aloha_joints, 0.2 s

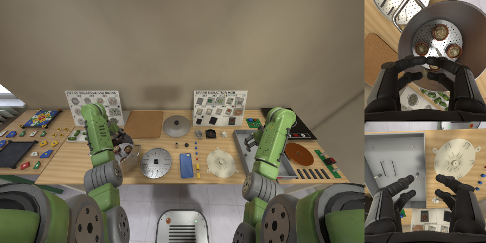R joints 30 -12 77 48 120 148 0, 455 -412 202, 0 0 -100, 0 100 0, 43, tips 18 -30 146, 18 30 146, -18 30 146, -18 -30 146. L joints 26 3 63 42 128 142 56, 509 395 180, 0 -6 -100, -74 68 -4, 0, tips 18 8 130, 18 -5 130, -18 -13 131, -18 12 131. Torso joints 847. Base. Head 0 49. Camera 111 0 831, 65 0 -76, 0 -100 0
[0.462, 0.052, 1.102, 0.738, 2.229, 2.482, 0.984, 0.00, 0.018, 0.008, 0.130, 0.018, -0.005, 0.130, -0.018, -0.013, 0.131, -0.018, 0.012, 0.131, 0.523, -0.203, 1.338, 0.830, 2.101, 2.575, 0.005, 0.34, 0.018, -0.030, 0.146, 0.018, 0.030, 0.146, -0.018, 0.030, 0.146, -0.018, -0.030, 0.146, 0.847, 0.000, 0.000, 0.000, 0.001, 0.861]

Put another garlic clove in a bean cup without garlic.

[0.543, 0.188, 0.952, 0.726, 2.265, 2.464, 1.194, 0.00, 0.018, 0.006, 0.129, 0.018, -0.002, 0.129, -0.018, -0.009, 0.129, -0.018, 0.008, 0.130, 0.523, -0.203, 1.339, 0.829, 2.100, 2.575, 0.005, 0.35, 0.018, -0.030, 0.146, 0.018, 0.030, 0.146, -0.018, 0.030, 0.146, -0.018, -0.030, 0.146, 0.847, 0.000, 0.000, 0.000, -0.002, 0.861]
